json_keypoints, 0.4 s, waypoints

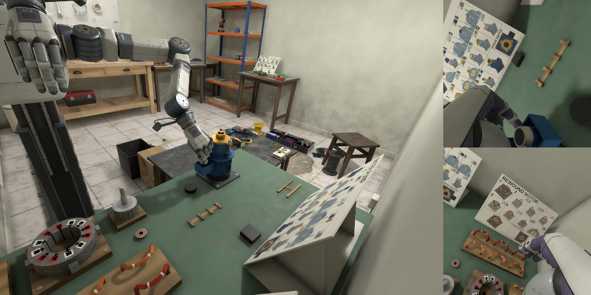R 440 115 430, 0 0 -100, 100 0 0, 96, tips 15 -12 123, 21 106 124, 4 106 125, -13 107 122, -28 104 102. L 457 484 119, 1 34 -94, -100 2 0, 14, tips 16 -25 124, 15 -63 126, 7 -45 63, -10 -43 56, -22 -42 51. Base. Camera 1022 130 537, -69 54 -48, 59 81 6
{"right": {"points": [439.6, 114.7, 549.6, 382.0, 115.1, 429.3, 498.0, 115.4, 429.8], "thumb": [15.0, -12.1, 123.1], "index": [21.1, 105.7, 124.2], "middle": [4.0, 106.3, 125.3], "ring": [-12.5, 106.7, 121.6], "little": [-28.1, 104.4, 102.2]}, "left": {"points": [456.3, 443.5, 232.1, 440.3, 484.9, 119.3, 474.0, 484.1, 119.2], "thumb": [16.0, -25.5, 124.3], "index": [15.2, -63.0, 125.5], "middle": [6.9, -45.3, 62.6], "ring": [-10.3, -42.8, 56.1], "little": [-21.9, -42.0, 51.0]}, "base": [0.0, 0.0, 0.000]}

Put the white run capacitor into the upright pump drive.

{"right": {"ring": [-12.6, 106.7, 121.6]}, "left": {"points": [456.3, 443.5, 232.2, 436.4, 484.9, 119.4, 478.0, 483.9, 119.4], "thumb": [15.7, -19.0, 124.4], "index": [15.2, -71.2, 126.0], "middle": [6.9, -45.4, 63.7], "ring": [-10.4, -42.4, 57.0], "little": [-21.5, -42.0, 50.9]}, "base": [0.1, 0.0, 0.000]}
